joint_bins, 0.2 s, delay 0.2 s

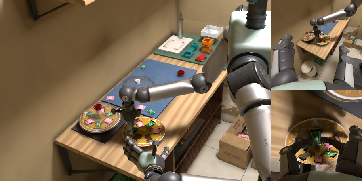R joints 25 -5 -20 67 17 -94 87, 585 -110 50, -1 -6 -100, 9 -99 6, 21, tips 0 -21 129, 23 91 138, 0 17 131, -23 95 136. L joints -36 59 34 113 -58 44 105, 403 310 350, 34 -91 -22, -91 -26 -32, 126, tips 0 76 145, 23 -74 147, 0 -74 147, -23 -74 147. Torso joints 887. Camera 170 1180 1230, 23 -79 -57, -97 -22 -8

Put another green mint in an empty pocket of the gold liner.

128 128 128 126 128 129 128 39 128 126 128 128 128 128 128 130 129 128 128 128 128 128 128 128 128 128 128 255 128 128 128 128 128 128 128 128 128 128 128 128 128
